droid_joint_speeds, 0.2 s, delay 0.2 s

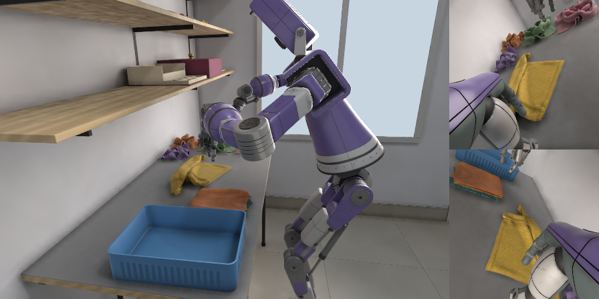R joints 67 85 -58 121 97 -45 -30, 397 -265 177, 1 0 -100, 55 84 0, 25, tips 15 19 125, 15 75 126, 6 44 74, -10 40 66. L joints 75 59 -62 124 71 -59 -1, 420 115 179, 0 0 -100, -50 87 0, 24, tips 15 -20 124, 15 -74 125, 7 -44 74, -10 -40 66. Torso joints 452. Base. Camera 130 1168 569, 21 -93 -32, -98 -21 -3

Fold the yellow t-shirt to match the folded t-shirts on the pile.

[-0.06, -0.21, -0.05, -0.08, -0.15, 0.01, -0.04, 0.74, 0.000, 0.000, 0.000, 0.000, -0.005, 0.000, 0.000, 0.000, 0.000, 0.000, 0.000, 0.000, 0.02, -0.28, -0.09, -0.39, 0.24, 0.02, -0.58, 0.75, 0.000, 0.000, 0.000, 0.000, 0.000, 0.000, 0.000, 0.000, 0.000, 0.000, 0.000, 0.000, 0.000, 0.000, 0.000, 0.00]
